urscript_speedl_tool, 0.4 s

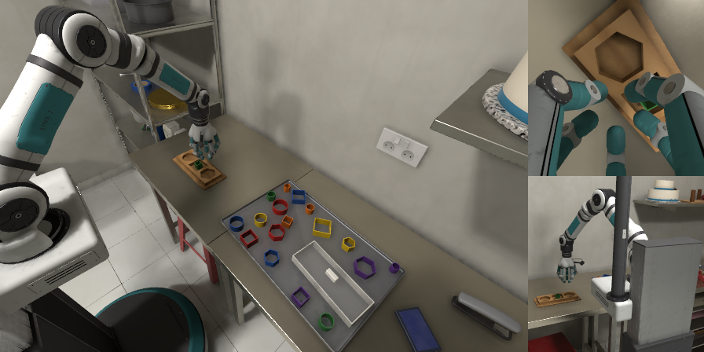R -223 672 834, 0 100 1, -68 -1 73, 34, tips 0 -25 146, 24 -7 147, 15 20 147, -15 20 147, -24 -8 147. Base. Camera 1595, 2 69 72, 100 -3 0

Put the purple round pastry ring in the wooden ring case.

speedl(in_tool([-0.053, -0.237, -0.004, 0.00, -0.01, 0.03]), a=5)
rq_move(201)
set_thumb([0.000, 0.000, 0.000])
set_index([0.000, 0.000, 0.000])
set_middle([0.000, 0.000, 0.000])
set_ring([0.000, 0.000, 0.000])
set_little([0.000, 0.000, 0.000])
set_base([0.000, 0.000, 0.000])
